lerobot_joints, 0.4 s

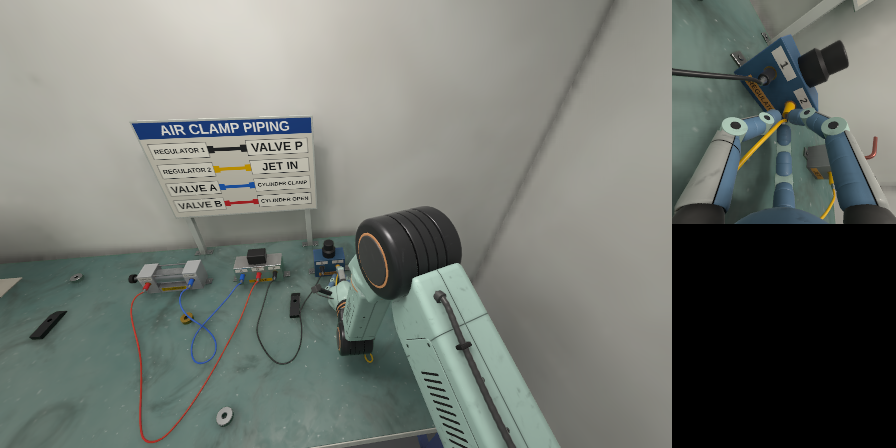R joints -16 45 120 17 -69 56, 597 119 896, 97 0 -25, 13 -87 48, 10, tips 0 -12 147, 12 7 147, -11 6 147. Torso joints 260. Base. Head -7 38. Camera 59 199 1522, 79 -10 -61, -13 -99 0
{"j1.pos": -16.4, "j2.pos": 44.7, "j3.pos": 120.0, "j4.pos": 17.2, "j5.pos": -69.4, "j6.pos": 55.8, "grip.pos": 7, "thumb_x.pos": 0.0, "thumb_y.pos": -12.5, "thumb_z.pos": 147.4, "index_x.pos": 12.1, "index_y.pos": 7.2, "index_z.pos": 146.9, "middle_x.pos": -11.2, "middle_y.pos": 6.3, "middle_z.pos": 147.1, "t1.pos": 259.8, "forward.pos": 0.0, "left.pos": 0.0, "turn_left.pos": 0.0, "pan.pos": -7.4, "tilt.pos": 37.5}

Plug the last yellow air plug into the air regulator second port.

{"j1.pos": -16.2, "j2.pos": 44.9, "j3.pos": 119.2, "j4.pos": 17.2, "j5.pos": -68.8, "j6.pos": 55.6, "grip.pos": 0, "thumb_x.pos": 0.0, "thumb_y.pos": -3.7, "thumb_z.pos": 146.7, "index_x.pos": 6.1, "index_y.pos": 3.4, "index_z.pos": 146.9, "middle_x.pos": -3.7, "middle_y.pos": 2.3, "middle_z.pos": 146.2, "t1.pos": 259.8, "forward.pos": 0.2, "left.pos": 0.0, "turn_left.pos": 0.0, "pan.pos": -7.4, "tilt.pos": 37.5}
